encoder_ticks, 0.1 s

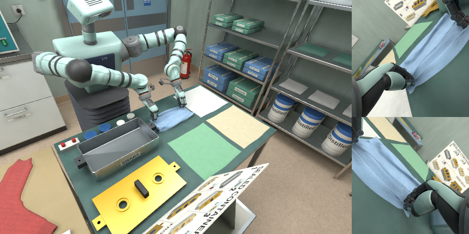R joints 119 16 -102 94 -141 83 -91, 496 109 855, 3 1 -100, 100 0 3, 0, tips 12 34 103, 17 43 105, 3 43 104. L joints 97 95 -103 130 58 -55 95, 483 302 855, 2 -1 -100, -100 1 -2, 0, tips 14 -49 101, 18 -59 105, 4 -58 104. Torso joints 171. Base. Camera 1123 -320 1517, -56 52 -65, 64 76 6
3397,2236,889,3112,447,2996,1015,0,12,34,103,17,43,105,3,43,104,3150,3125,877,3532,2713,1423,3127,0,14,-49,101,18,-59,105,4,-58,104,171,0,0,2048

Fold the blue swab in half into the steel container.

3399,2238,890,3116,449,2997,1014,0,15,45,98,17,34,101,4,40,102,3156,3128,878,3531,2724,1421,3120,0,15,-60,95,17,-45,101,4,-57,104,171,0,0,2048
